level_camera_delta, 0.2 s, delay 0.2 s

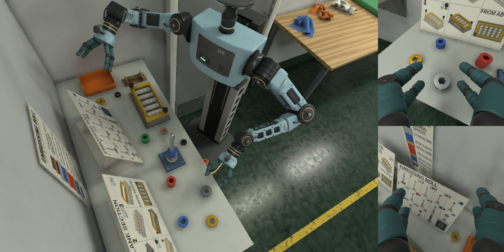R -350 698 768, -41 58 -70, -90 -13 42, 112, tips 19 -66 131, 19 66 131, -19 66 131, -19 -66 131. L 186 1005 382, -53 55 -64, -77 -1 63, 59, tips 19 38 131, 19 -38 131, -19 -37 131, -19 37 131. Base. Camera 1893, 6 83 55, 100 -7 0

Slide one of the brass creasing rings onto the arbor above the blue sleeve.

R512509488493496488500t500500500i500500500m500500500r500500500 L500500500500500500501i500500500m500500500r500500500 B500500500
